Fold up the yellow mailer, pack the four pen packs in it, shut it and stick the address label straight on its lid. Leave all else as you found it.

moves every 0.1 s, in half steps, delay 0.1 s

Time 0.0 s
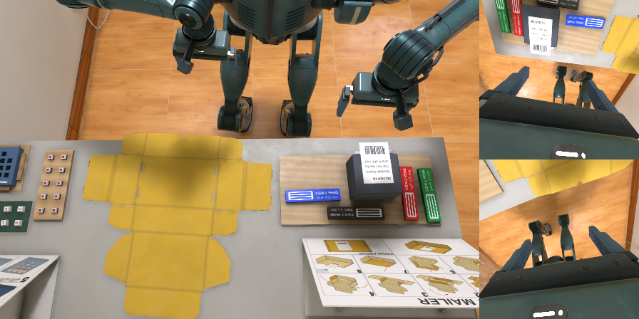C571 R473686368501600499401501511110e405644398 L562677333500600500401500511110e616637384

hold
R500494500 L500494500
R500480500e500482500 L500480500e500482500
R500464500e500464500 L500462500e500464500
R500452500e500454500 L500452500e500454500
R500452500e500454500 L500452500e498456500
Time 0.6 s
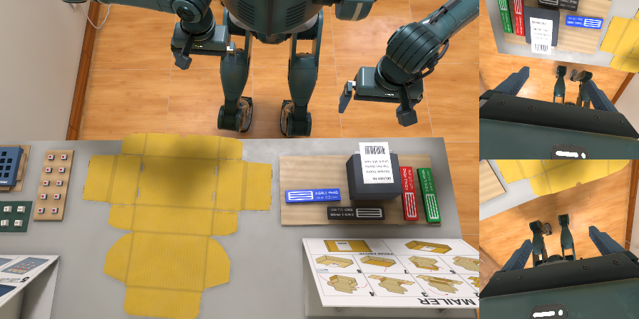C571 R473681368501600499401501511110e405640398 L562671333500600500401500511110e616633384

R500458500e500456500 L500458500e500456500
R500472500e498464498 L500472500e502464500
hold
hold
R500500500
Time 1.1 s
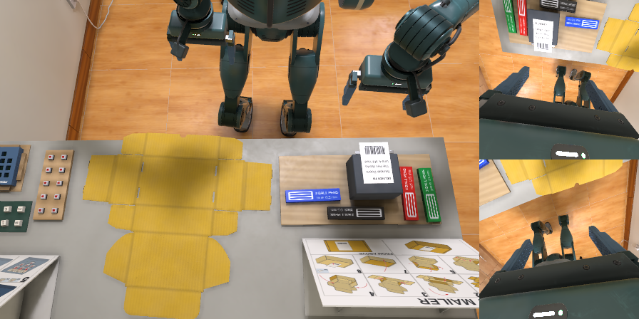C571 R473673368501600499401501511110e405631398 L562664333500600500401500511110e616623384

hold
hold
hold
B501496500
B502491501
B504485502
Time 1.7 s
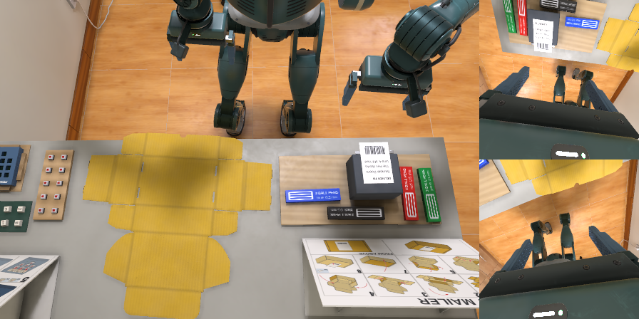C571 R473673368501600499401501511110e404631398 L562664333500600500401500511110e615623384

B505480502
B506475502
B507471503
B508467503
B508465503
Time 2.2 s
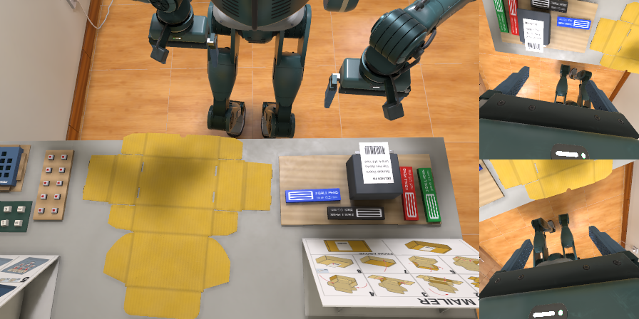C571 R462673366501600499401501510110e393631395 L552664332500600500401500510110e605623384

B508464503
B509463504
B509463504
B509465504
B508468503
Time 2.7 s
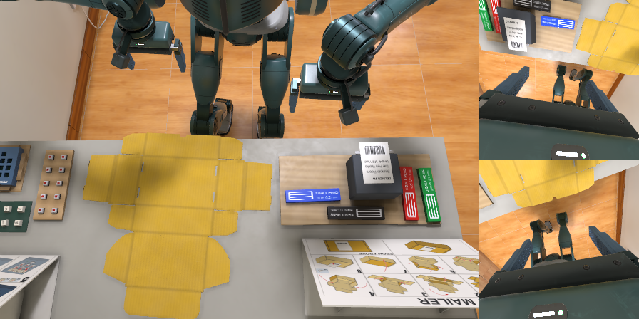C571 R443673362501600499400501509110e374631391 L533664330500600500400500509110e586623382

B507470503
B506474502
B505478502
B504483502
B503489501
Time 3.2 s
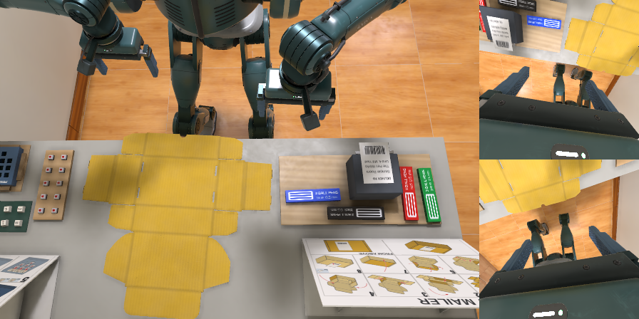C571 R428673360501600499400501508110e360631388 L519664328500600500400500508110e571623381

B501495500
hold
hold
hold
hold
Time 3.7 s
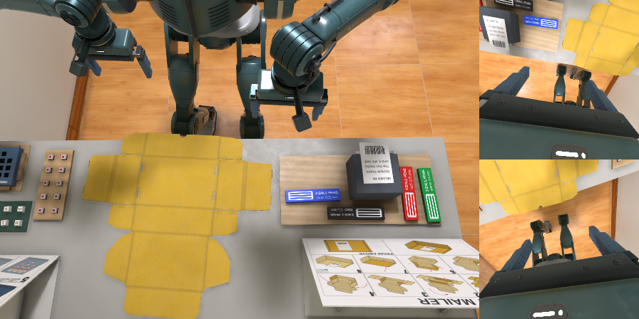C571 R426673359501600499400501508110e357631387 L516664328500600500400500508110e568623381

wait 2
E502501
E508507
E513512
E513512
hold
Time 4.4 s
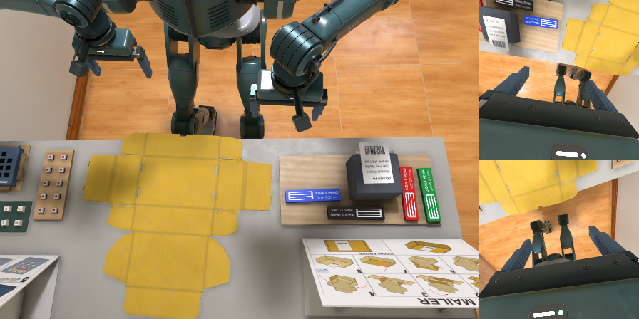C571 R426673359501600499400501508110e357631387 L516664328500600500400500508110e568623381

hold
hold
hold
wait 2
R482526471500500500460 L491534480500500500460
R461552440500500500460 L482570457500500500460
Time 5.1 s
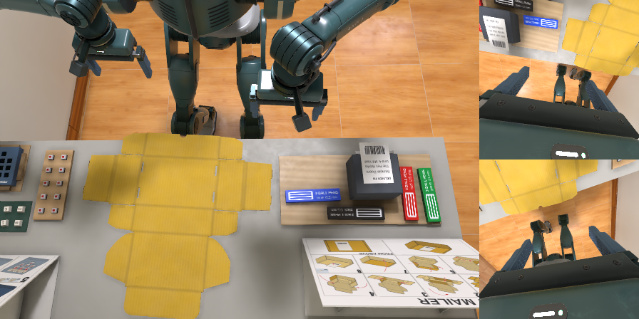C571 R426673359501600499400501508110e357631387 L516664328500600500400500508110e568623381

R452566423502500500460 L477588445500500500460
R454562425500500500460e484538491 L477584447500500500460e474520457
R454560427498500500460e488534491 L479582451500500500462e470520458
R454562427e491534489 L477584449e468526456
R454564425500500500500e497534486 L477586447e468532454
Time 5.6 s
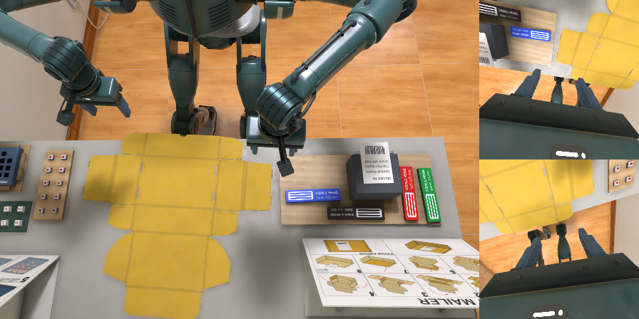C571 R413690340501600500400501508068e352641384 L510686314500600500400500508066e562629370

R454562425e499532484 L479584447e466536456
R454562425e503530482 L479584449e464538456
R454562427 L479582449e462542458
R456560426 L479584449e458546458
R454562425 L479584449e456550460
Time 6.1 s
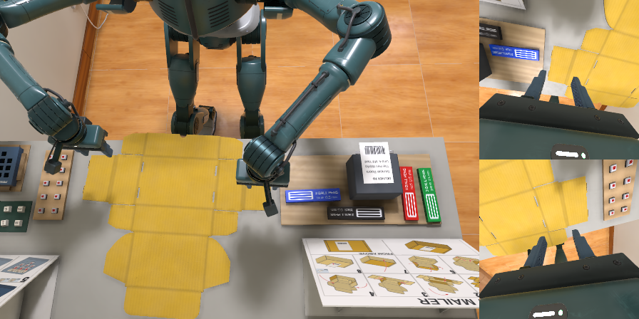C571 R400707320500600500400500508051e353650380 L504709300500600501400500508050e552639358

R454562425 L479580451e454550464
R454562425 L480572455
R458558428 L488548469
R463552436498498500500 L493520486
R476534457 L498504496
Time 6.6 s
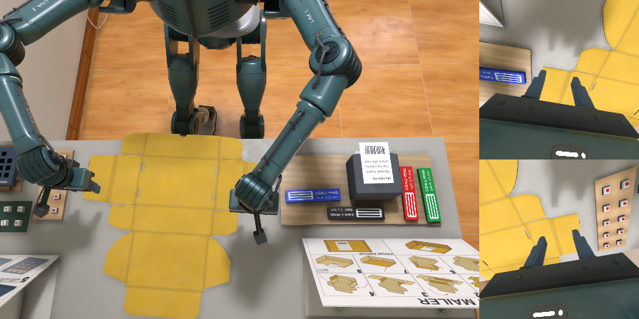C571 R387724300500600501400500507051e360661370 L499726289500600500400500508050e541652349

R489514477
R498502492 L500500500500498500500
hold
hold
hold
R499534486 L499534490
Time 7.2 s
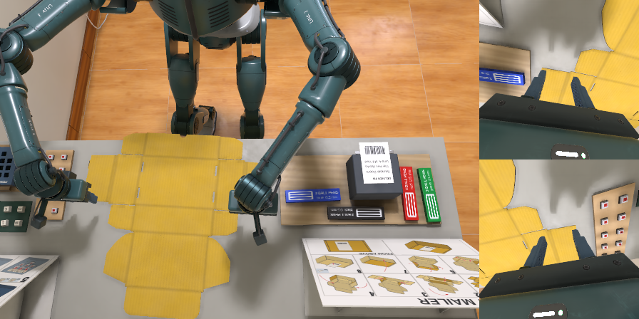C571 R385727297500600500400500507051e362662368 L499726289500600500400500507050e541652349

R497566472 L495566478
R500580470 L493578476
R499566478 L493564484
R501554490 L496552494
R502544496 L498542498
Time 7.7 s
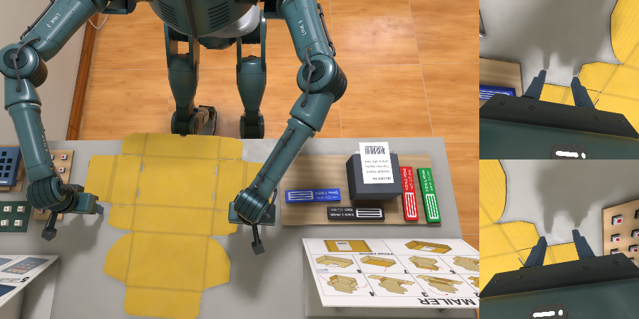C571 R385741292500600500400500507051e368670364 L498740285500600501400500507050e535662346

R502526500 L500526498
hold
hold
R514510499 L486510499
R524506499 L476506501
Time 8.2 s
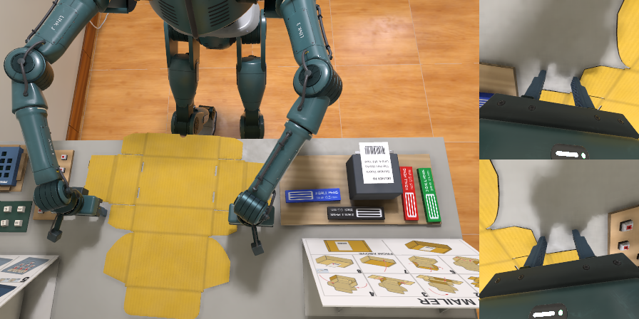C571 R385745292499600499400500507050e370673363 L498744285500600500400500507050e534665345

R524506497 L476506501
R512506499
hold
hold
R508504500 L492504502
R506500500 L494502502
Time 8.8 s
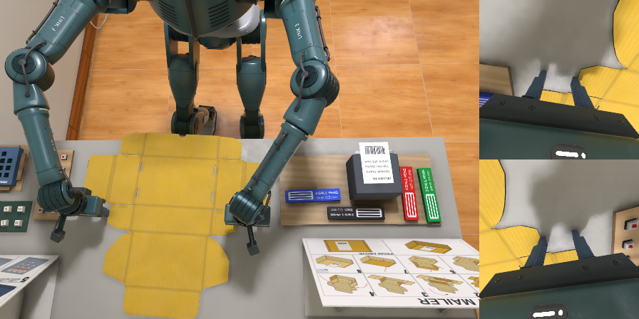C571 R387745292499600500400499507049e370673363 L496744285501600500400501507049e533666345

R506492500
R508480500
R512466499
R518460499
R524458499
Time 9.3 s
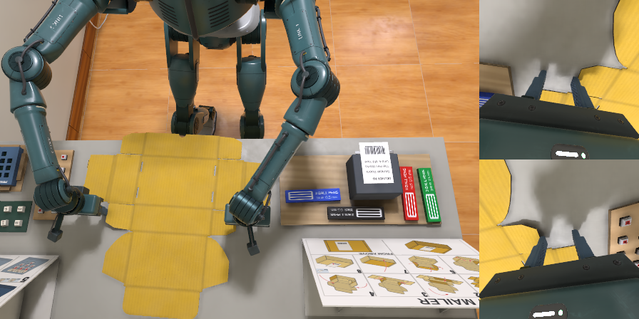C571 R388740292499600500400499507049e369670363 L496744285501600500400501507049e533665345

R530458498
R536464498
R542472498
R554486497e525486487
R566500495
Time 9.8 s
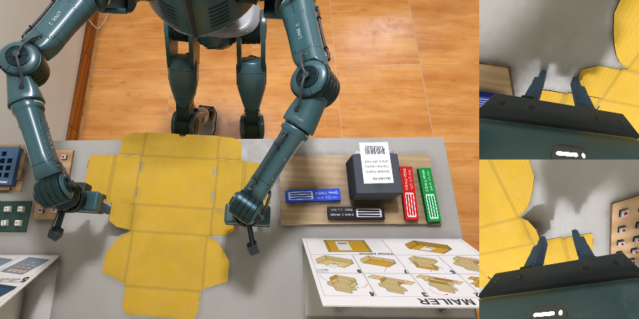C571 R395731291500600500400500507050e371666362 L496744285501600500400501507049e533665345

R568506496
R566510498 L496502502
R562522495
R556536495
R544550496
